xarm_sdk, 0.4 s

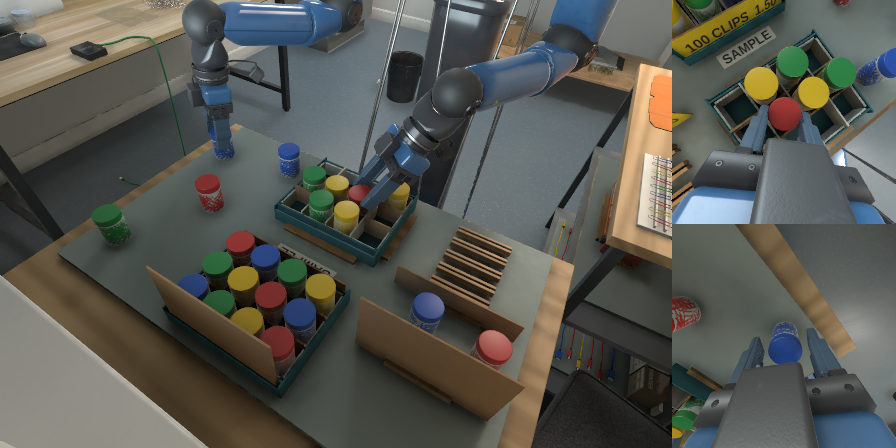R 428 -326 69, 7 -4 -100, -50 -87 0, 63. L 419 32 78, 40 -41 -82, -71 -71 0, 43. Base. Camera 899 249 546, -59 -34 -73, -53 85 4
right.set_servo_cartesian([427.6, -326.3, 68.8, 179.9, -4.9, -29.9])
right.set_gripper_position(569)
left.set_servo_cartesian([419.4, 32.4, 78.0, 180.0, -35.0, -45.1])
left.set_gripper_position(393)
base.move(0.0, 0.0, 0.0)

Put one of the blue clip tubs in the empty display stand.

right.set_servo_cartesian([427.5, -326.3, 69.2, 180.0, -5.1, -29.9])
right.set_gripper_position(370)
left.set_servo_cartesian([419.1, 33.5, 76.7, 180.1, -35.0, -45.1])
left.set_gripper_position(529)
